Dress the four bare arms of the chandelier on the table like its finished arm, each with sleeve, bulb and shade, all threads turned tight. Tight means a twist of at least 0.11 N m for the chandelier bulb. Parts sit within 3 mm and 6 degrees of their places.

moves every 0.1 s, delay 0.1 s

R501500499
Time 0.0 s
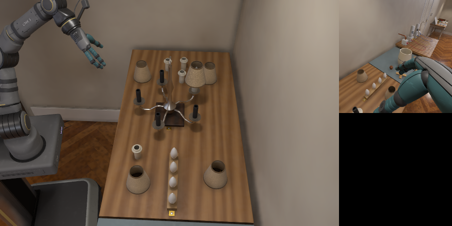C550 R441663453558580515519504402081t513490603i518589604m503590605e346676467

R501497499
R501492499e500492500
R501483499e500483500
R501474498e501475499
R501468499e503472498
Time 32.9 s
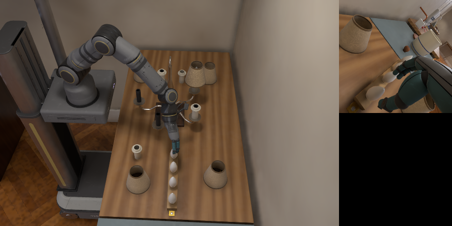C550 R506761429500600500515500401056t512505605i518573605m504573605e445658468

hold
Ri500501500
Rt500497500i499505500m500491498
Rt500491500i497510500m500472483
Rt500487499i496513499m501466468
Rt500488499i496510499m502474464
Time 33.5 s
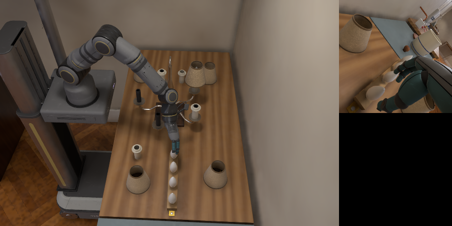C550 R506761429500600500515500401056t512500605i516581605m503555597e445658468

Rt500492499i497506499
Ri499502499
Rm500499494
Rm500500496
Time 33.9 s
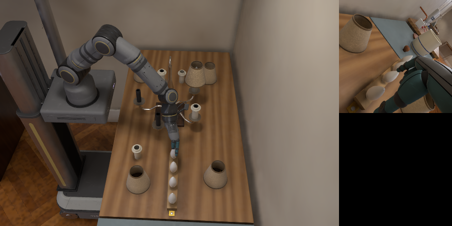C550 R506761429500600500515500401060t512490603i513588604m505537567e445658468

R500502499t500507501i500493501
R500509499t500513501i500487501
R500517499t500516501i500483501
R500525500500501500500t500513500i500485500
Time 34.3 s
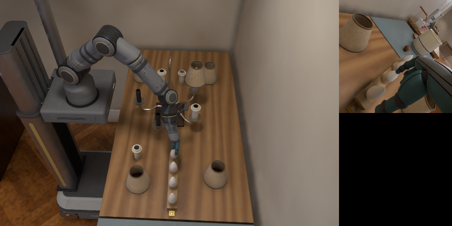C550 R505762428500600500515500401048t513498604i513579605m505537563e446659468

R500529500t500510500i500493500
R500526500i500496500
R500520500t500506500i500495500m500500499
R500511500t500501500i500498500
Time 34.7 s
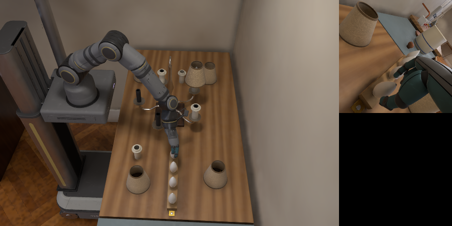C550 R505771428500600500514500401031t513510604i513569605m505537563e450664467

Rt500504500i500495500
Rt500499500i500501500
hold
Rt500499500m500500501
hold
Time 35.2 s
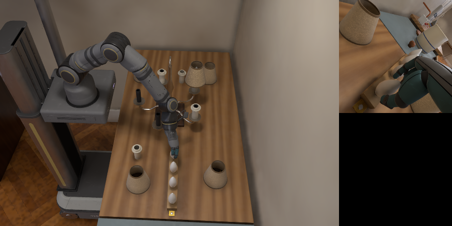C550 R505773429500600500514500401028t512511604i513567605m505537562e452665467

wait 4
Rt500505500i500496500
hold
Rt500505500i500496500
Rt500505500i500496500
Rt500504500i500496500
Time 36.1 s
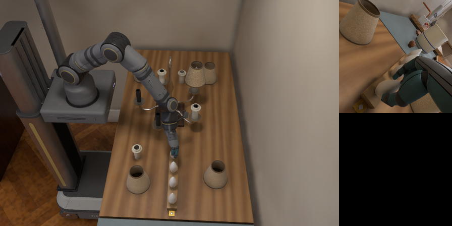C550 R505773429500600500514500401022t513515605i513564605m505537563e452665467

Rt500504500i500496500
Rt500504500i500497500
Rt500504500i500496501
Rt500505500
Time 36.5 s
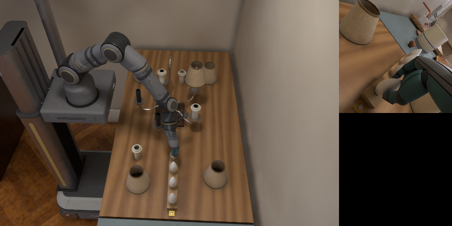C550 R505773429500600500514500401016t513520605i513559605m505537563e452665467

Rt500499500i500498500
Rt500504499i500497499m500500499
Rt501508498i501493498m500500497
Rt501512497i501490497
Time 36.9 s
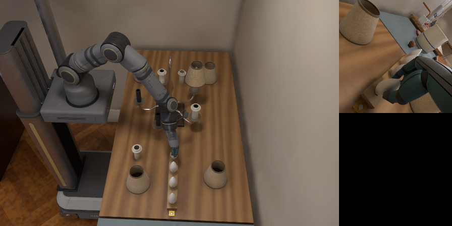C550 R505773429500600500514500401015t513520605i513558606m505537563e451665467

Rm500500497
R499497500t501512497i501490497m500500497
R499491500
R500481500m500500497
R500469500
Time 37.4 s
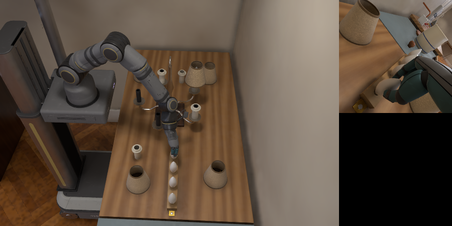C550 R505772429500600500514500401013t513522604i513557605m505537558e451665467

R503458504
R508450511m500500498
R513445520500501500500
R516442527
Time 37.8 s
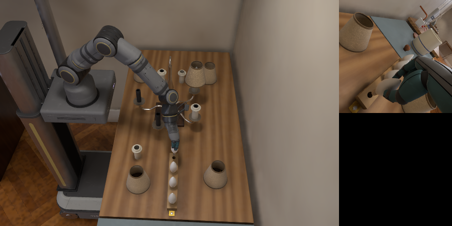C550 R506760430500600500514500401012t513522604i513557605m505537556e445658468

R518441532m500500498
R519442536500501500500
R521445540
R523450546500501500500
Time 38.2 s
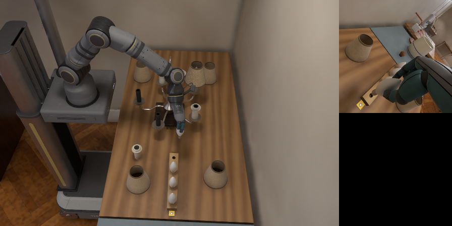C550 R511743438500600500513500401012t513522604i513557605m506537554e439652472

R526460551
R529472556500500501500
R530487556500499501500
R529499551500498500500
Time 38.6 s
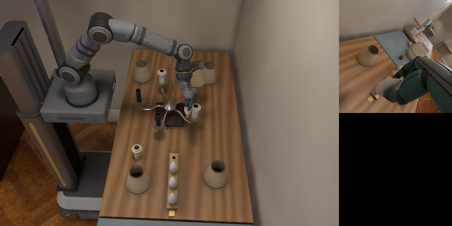C550 R519727454501600500512500401012t513522604i513557605m506537553e441652477

R523507541
R517509528
R510507516500499500500
R505504507
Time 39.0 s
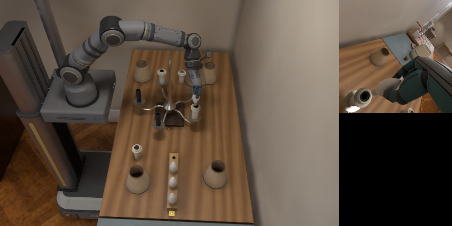C550 R528726470500600500514500401012t513522604i513557605m506537553e448659482

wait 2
R500500499
hold
Rt500511498m500501499
hold
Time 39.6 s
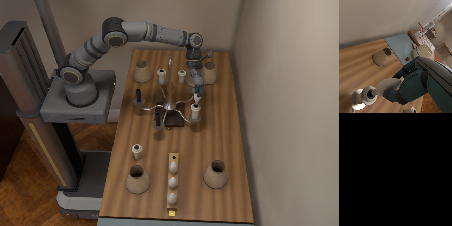C550 R530728473500600500514500401012t513522604i513557605m506537553e450660482

R499501499
R498503500500500499500
R498505500500500498500
R498506500
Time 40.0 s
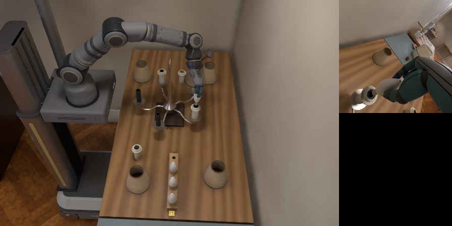C550 R530728473500600500514500401013t512522605i513557605m506538552e450660482

R499506500
R500507499
R500507499
R500507499
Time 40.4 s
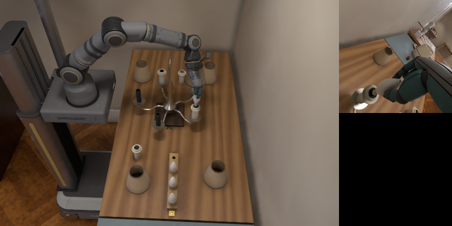C550 R529730473502600499514499401013t512522605i513557605m506538552e449660482

R500507500
R500507500
R500507500
R500506499
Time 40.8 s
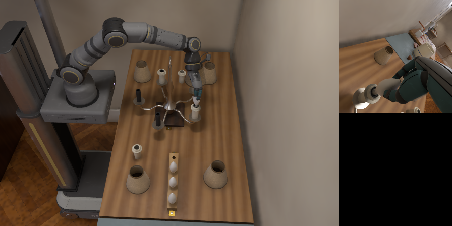C550 R530733474502600500514499401013t512522605i513557605m506538552e450660482

R500505499
R499504499
R500499499
R500499499
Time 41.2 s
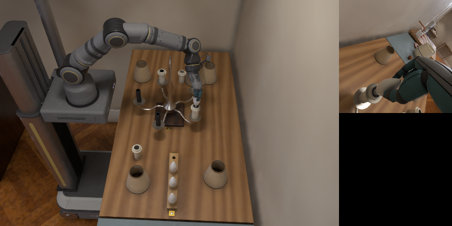C550 R530734474502600500514499401013t512522605i513557605m506538552e450661482

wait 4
R499500499t501507498i501494498m500500501
Rt500496500i500504500m500500502
Rt498495500i501505500
Rt493497500i506503500m500500502
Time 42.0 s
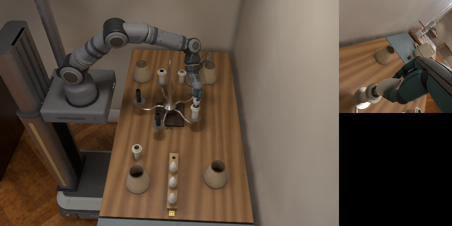C550 R530734474502600500514499401014t513521605i513558605m505538553e450661482

Rt488501500i512499500m500500502
Rt485506500i514494500
Rt489508500i510492500m500500502
Rt497510500i503491500
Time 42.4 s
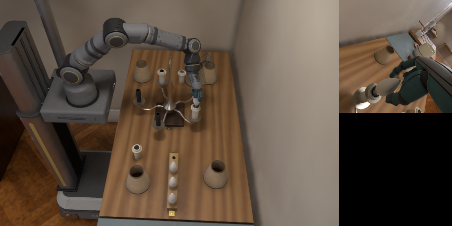C550 R529734474502600500514499401017t502520605i524559605m505538555e450661482

Rt506512500i496489498
Rt510513499i493488497
Rt511507500i494490497
Ri494491497m500500501
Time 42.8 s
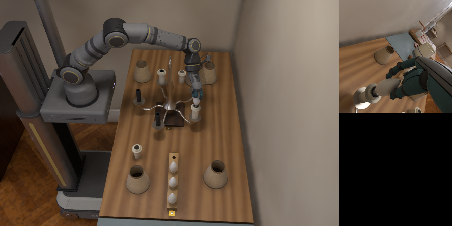C550 R530734473502600499514499401003t499529605i527552605m505538557e450661482

Rt511506499i494491497
Rt511507498i493492496
Rt512508498i493491496
Rt512509497i492491496
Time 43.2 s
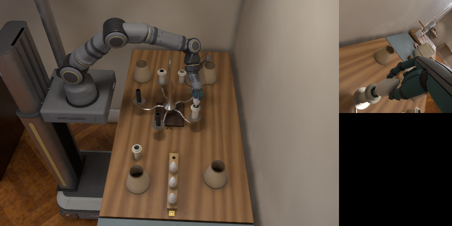C550 R529734473502600499514499401006t502527605i524553605m505538557e450661482

Rt512510497
Rt511511496i494489496
hold
Rt505499500i497501500
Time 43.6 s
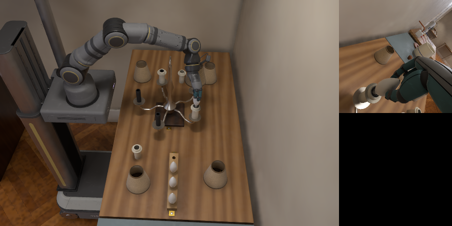C550 R529734473502600499514499401012t509522605i515556605m505538558e450661482

Rt503497500i499504500
Rt501496500i499505500
Rt497497500i503503500
Rt490500500i510500500
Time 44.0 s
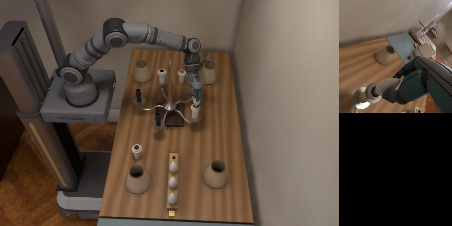C550 R529734474502600500514499401017t513519605i512560605m505538558e450661482

R500500499t485505500i515496500
Rt485508499i514493500
Rt492509499i507492499
Rt502511500i499490499
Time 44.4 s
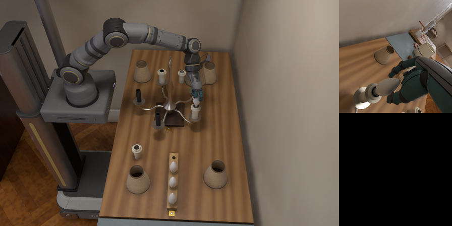C550 R530734474502600500514499401014t500521605i526558605m505538558e450661482

Rt509513499i494488497
Rt511509500i493490497
Rt510507500
Rt510506499i494492497
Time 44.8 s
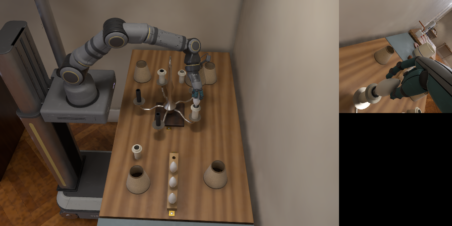C550 R530734473502600500514499401003t500529605i526552605m505538558e450661482

Rt511507499i494492497
Rt511508498i493492497
Rt512509497i493491496
Rt512510496i493490496
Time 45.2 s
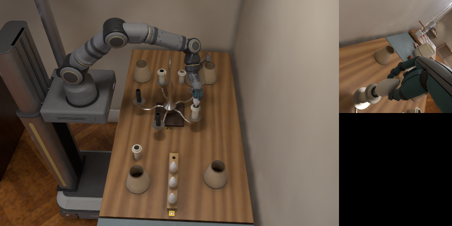C550 R530734473502600500514499401007t502526605i523554605m505538558e450661482

Rt511511496i494490496
Rt510512497i496489497
Rt505500500i497501500
Rt503498500i499503500
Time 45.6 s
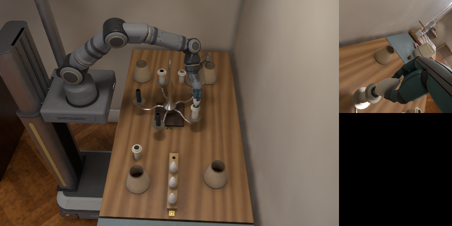C550 R529734473502600499514499401013t511522605i513556605m505538558e450661482

Rt502496500i499505500
Rt499497500i501504500
Rt493499500i507502500
R500500499t486503500i513497500
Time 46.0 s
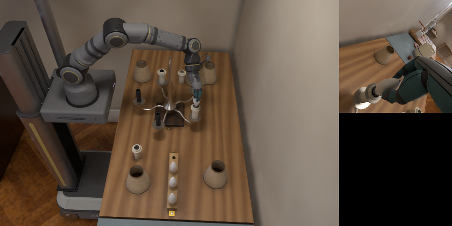C550 R530734474502600500514499401018t514519605i512561605m505538558e450661482

Rt484507499i515493500
Rt489508499i510492500
Rt498510499i502491499
Rt506512500i495489498
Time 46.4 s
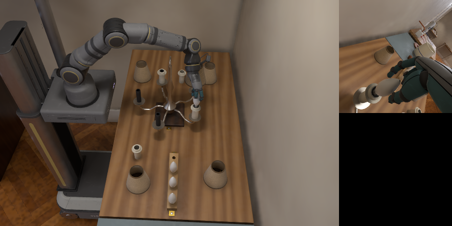C550 R530734473502600500514499401013t499522605i526557605m505538558e450661482

Rt510513499i493488496
Rt510507500i494491497
Rt510506500
Rt511506499i494492497
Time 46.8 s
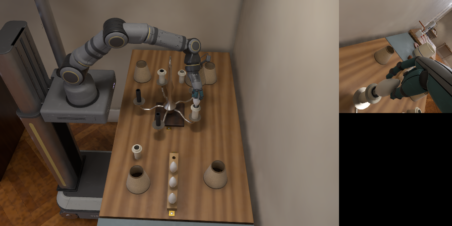C550 R530734473502600500514499401003t499529605i526551605m505538558e450661482

Rt512507498i493492496
Rt512508497i492492496
Rt513509497i493491496
Ri494490497
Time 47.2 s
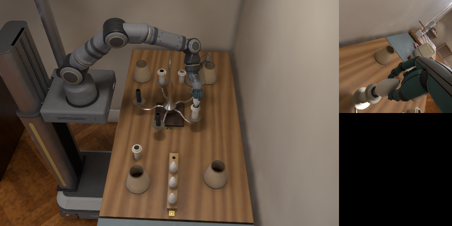C550 R530734473502600500514499401009t504525605i521554605m505538558e450661482

Rt511512497i496489497
hold
Rt504499500i498502500
Rt502496500i498505500
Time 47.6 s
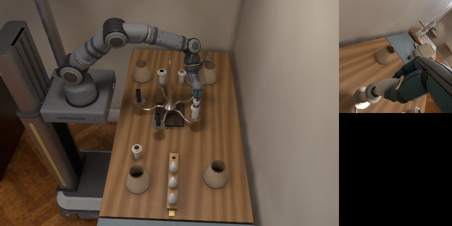C550 R529734474502600500514499401013t512522605i513556605m505538558e450661482

Rt501496500i499505500
Rt496497500i504503500
Rt489501500i511499500
Rt484505500i515495500
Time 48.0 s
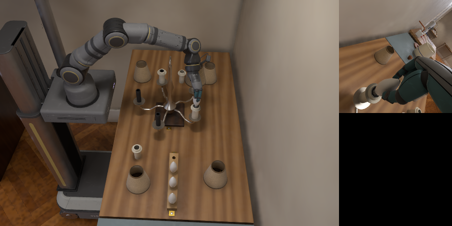C550 R530734473502600500514499401019t513518605i513561605m505538558e450661482

Rt486508499i513493500
Rt495509499i506492499
Rt504512499i498489498
Rt510513500i493487497
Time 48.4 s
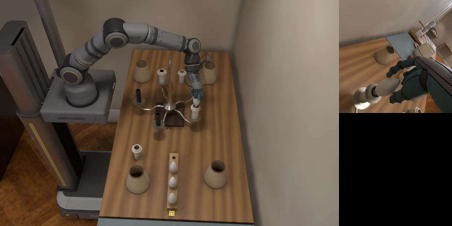C550 R530734473502600500514499401010t497524605i528555605m505538558e450661482

Rt511508500
Ri494492498
R500501500t511506499i494492497
Ri493492496
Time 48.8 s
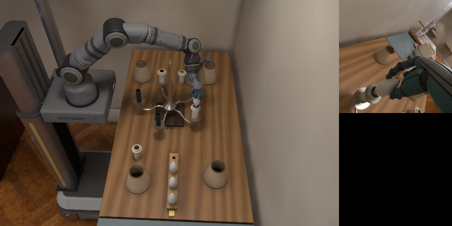C550 R530734473502600499514499401004t500528605i526551605m505538558e450661482

Rt511508498i493492496
Rt512509497i493492496
Rt512510497i493491497
Rt511511497i494490497
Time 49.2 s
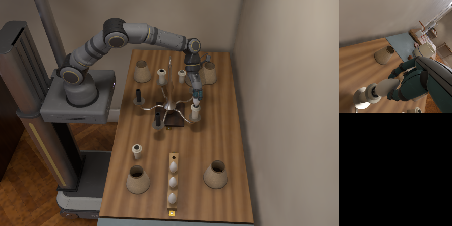C550 R530734473502600500514499401009t505525605i520555605m505538558e450661482

Rt510512496
Rt504499500i497501500
Rt503497499i499504500
Rt501496500i499505500
